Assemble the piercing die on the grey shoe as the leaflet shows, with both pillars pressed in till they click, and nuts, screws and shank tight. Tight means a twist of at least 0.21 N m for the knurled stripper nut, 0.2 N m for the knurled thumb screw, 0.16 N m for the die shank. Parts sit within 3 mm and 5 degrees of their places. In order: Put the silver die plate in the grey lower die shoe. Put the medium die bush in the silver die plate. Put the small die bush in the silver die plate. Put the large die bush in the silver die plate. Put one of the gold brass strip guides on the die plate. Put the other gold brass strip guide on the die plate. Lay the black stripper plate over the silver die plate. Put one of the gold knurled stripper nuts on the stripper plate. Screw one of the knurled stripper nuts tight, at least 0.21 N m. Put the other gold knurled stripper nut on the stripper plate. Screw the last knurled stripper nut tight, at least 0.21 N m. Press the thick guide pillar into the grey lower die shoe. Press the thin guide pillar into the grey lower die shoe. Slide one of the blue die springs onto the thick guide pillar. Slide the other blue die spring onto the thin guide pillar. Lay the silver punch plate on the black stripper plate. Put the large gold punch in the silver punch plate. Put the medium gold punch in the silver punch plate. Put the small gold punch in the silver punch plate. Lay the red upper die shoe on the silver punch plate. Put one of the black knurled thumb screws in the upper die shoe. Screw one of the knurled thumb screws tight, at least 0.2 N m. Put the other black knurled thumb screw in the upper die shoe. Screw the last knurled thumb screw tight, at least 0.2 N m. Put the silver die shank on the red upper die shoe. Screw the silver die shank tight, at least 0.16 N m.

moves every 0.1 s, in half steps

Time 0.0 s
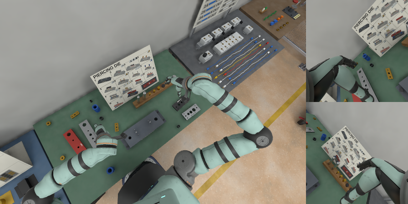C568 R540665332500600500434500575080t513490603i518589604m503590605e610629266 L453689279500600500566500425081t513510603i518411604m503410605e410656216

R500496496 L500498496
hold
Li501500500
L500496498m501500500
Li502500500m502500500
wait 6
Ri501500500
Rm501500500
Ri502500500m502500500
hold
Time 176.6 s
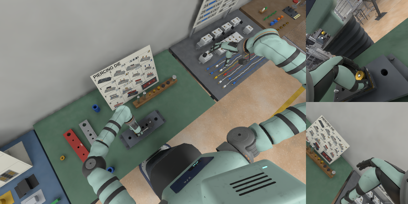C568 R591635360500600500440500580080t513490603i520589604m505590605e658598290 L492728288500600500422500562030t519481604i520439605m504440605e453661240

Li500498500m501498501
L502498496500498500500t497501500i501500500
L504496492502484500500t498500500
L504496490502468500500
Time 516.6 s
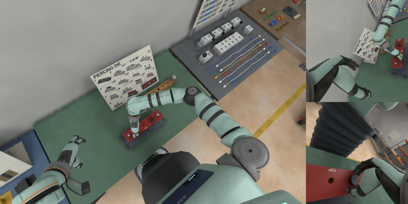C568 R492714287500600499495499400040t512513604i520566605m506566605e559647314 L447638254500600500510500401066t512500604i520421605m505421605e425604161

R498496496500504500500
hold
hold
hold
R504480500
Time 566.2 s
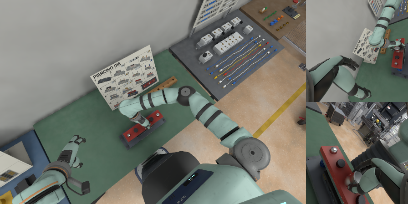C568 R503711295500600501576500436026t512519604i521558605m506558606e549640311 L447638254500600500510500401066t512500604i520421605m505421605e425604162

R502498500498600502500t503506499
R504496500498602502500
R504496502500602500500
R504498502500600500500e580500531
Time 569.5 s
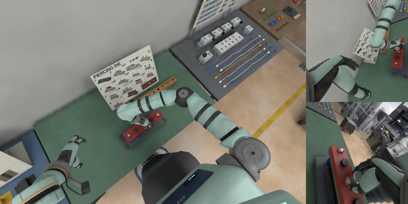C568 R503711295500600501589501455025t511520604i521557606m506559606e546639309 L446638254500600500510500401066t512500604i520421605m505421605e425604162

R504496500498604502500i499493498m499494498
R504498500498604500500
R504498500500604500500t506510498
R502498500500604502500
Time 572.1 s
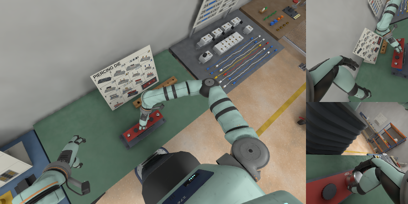C568 R503711295501600499463499407029t513518604i521559606m505561606e577641322 L447638254500600500510500401066t512500604i520421605m505421605e425604162

Rt500496500i500504500m500504500
Rt500498500
Rt500499500i500504500
Rt500499500
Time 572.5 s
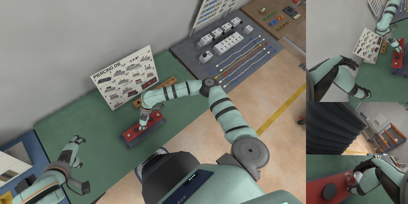C568 R503711295501600499463499407036t513515604i521563606m505565606e577641322 L447638254500600500510500401066t512500604i520421605m505421605e425604161

R502496498502494500500i499501500
R500496498502478502500m500499499
R498498500502464502500
R500498500500450500500
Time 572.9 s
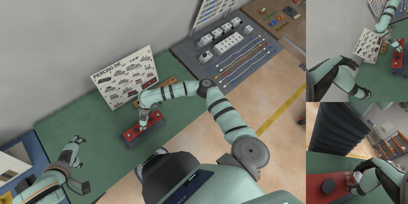C568 R503711295500600500483500402036t513515604i520564606m505564605e573642321 L447638254500600500510500401066t512500604i520421605m505421605e425604161

R502498500500440500500
R502498500500436500500
R502496498502442500500
R502496498502466500500
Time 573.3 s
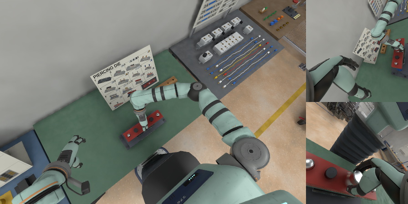C568 R503711295499600500526500403036t513515604i520564606m505564605e563642318 L446638254500600500510500401066t512500604i520421605m505421605e425604161

hold
R504498500500498500500
Rt500503500i500495499m500497500
Rt500505500i500494499m500496500
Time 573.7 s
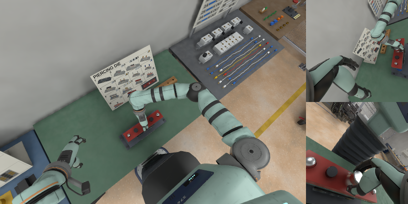C568 R503711295500600500528500404034t513516604i520561605m505562605e562643317 L447638254500600500510500401066t512500604i520421605m505421605e425604161

Ri500494500m500496500
Rt500504500i500501500m500496500
Rt500504500m500496500
Rt500499500i499499500m500501500
Rt501512497i499492498m500495498
Rt502523492i498486497m500489496
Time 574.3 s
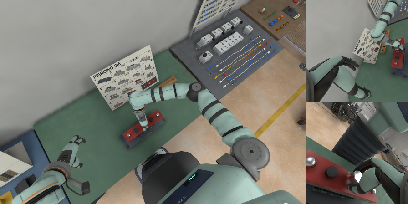C568 R503711295500600500528500404026t513521604i520559605m505559605e562643317 L447638254500600500510500401066t512500604i520421605m505421605e425604161

R502496500500504500500t502526490i498485496m500487495
R502496500500516500500t502520494i499489498m500490497e508492506
R502496500500530500500t502520494i499488497
R502496502500536500500t504523492i498486496m499488496
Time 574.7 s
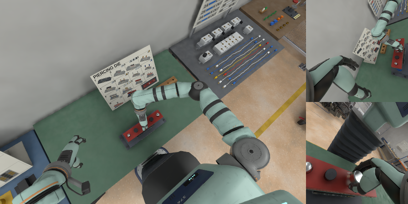C568 R503711295500600500513500401024t510522604i521558605m506559605e564642318 L447638254500600500510500401066t512500604i520421605m505421605e425604161

R502496504500538500500t505526490i497485496m499486495
R504496504500538500500t507529489i497484495m499485494
R504496502500538502500t509528489
R504496502500538502500i497484495m499484494
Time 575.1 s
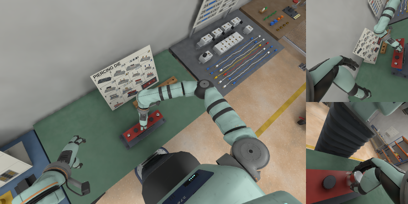C568 R503711296500600500485500401023t507523603i522558605m505559605e571642321 L447638254500600500510500401066t512500604i520421605m505421605e425604161

R504496502500538500500t512528489
R504496500500538500500
R504496500500534502500
R504496500500522502500t514528488
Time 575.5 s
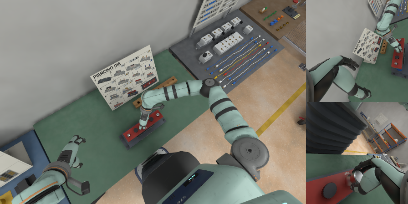C568 R503711295499600500462500408022t506523603i522557605m504559605e577642322 L447638254500600500510500401066t512500604i520421605m505421605e425604161

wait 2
Rt511521494i497488497m500488496
Rt503506499i499497499m500496499
Rt500499500i500501500m500501500
Rt500499500i500502500m500501500
Rt500498500i500502500m500501500
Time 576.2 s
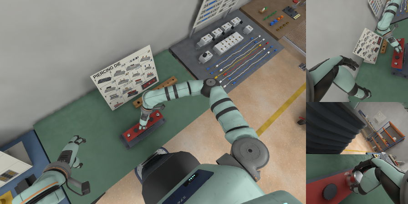C568 R504710296499600500460500408027t506521604i522560605m505562606e578642323 L447638254500600500510500401066t512500604i520421605m505421605e425604162

Rt500498500i500502500m500502500
Rt501493500i499505500m500505500
Rt504494500i498505499m500506499
Rt505495501i498503500m500503500
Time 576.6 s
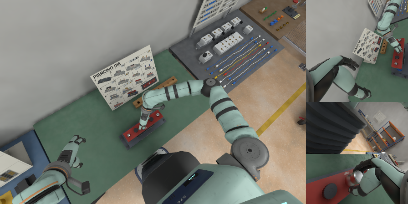C568 R504711296499600500460500408037t509515604i521564605m505567605e579641323 L447638254500600500510500401066t512500604i520421605m505421605e425604162

Ri499500500m501499500
R502498498500496500500t503500500m501497500
R500498496500482500500
R500498496502466500500
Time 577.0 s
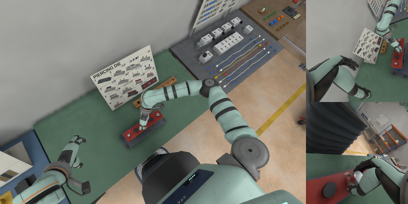C568 R503711295499600500469500405037t512515604i520564605m506564605e577642322 L447638254500600500510500401066t512500604i520421605m505421605e425604161

R500498496502448500500t501500500e450496490
R500496498500434498500
R500496498500428498500
R500496498500434500500
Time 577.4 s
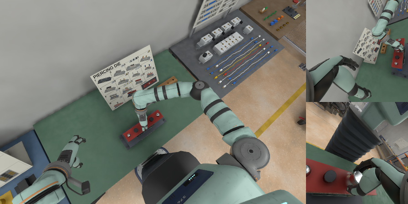C568 R503711295500600500517500401037t513515604i520564605m506564605e566642319 L446638254500600500510500401066t512500604i520421605m505421605e425604162

R502496498502462500500
R504496498502488500500
hold
Rt500503500i499497500m500497500
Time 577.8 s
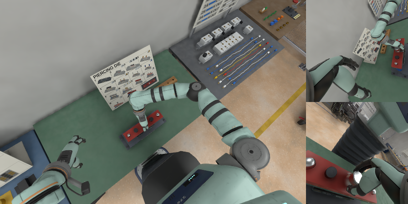C568 R503710295500600500528500404036t513515604i520564605m506564605e562642317 L447638254500600500510500401066t512500604i520421605m505421605e425604161

Rt500504500i499495500m500495500
R502498500t500504500i500495500m500495500
Rt500504500i500495500m500495500
Rt500504500i500495500m500495500
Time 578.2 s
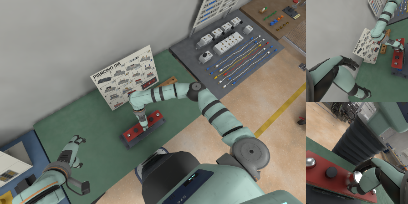C568 R503710295500600500528500404028t513518604i520559605m506559605e562642317 L447638254500600500510500401066t512500604i520421605m505421605e425604161

Rt500505499i500497499m500497499
Rt501517496i499492498m499492497
Rt502528490i498487496m499487494
R502498500500504500500t503530488i498485495m499486494
R502498500500516500500t503531488i498484495m499484494
